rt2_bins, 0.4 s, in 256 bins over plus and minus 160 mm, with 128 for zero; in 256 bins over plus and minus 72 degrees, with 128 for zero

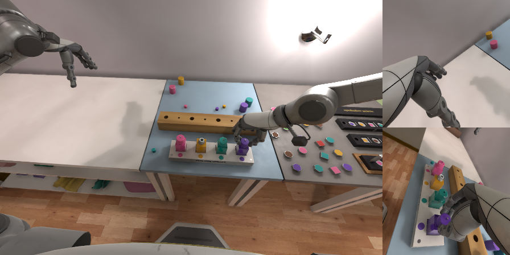R 451 -163 90, 0 0 -100, 41 91 0, 21, tips 15 31 134, 26 68 135, 6 69 135, -11 47 60. L 608 440 235, 0 0 -100, -100 0 0, 104, tips 9 10 133, 25 -112 135, 6 -113 135, -11 -113 131. Base. Camera 131 6 538, 64 5 -77, 7 -100 0

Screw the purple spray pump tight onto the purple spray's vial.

0 127 128 128 128 128 129 197 129 112 132 129 136 130 128 135 130 128 128 128 128 128 128 128 128 128 0 128 128 128 128 128 128 128 128 128 128 128 128 128 128 128
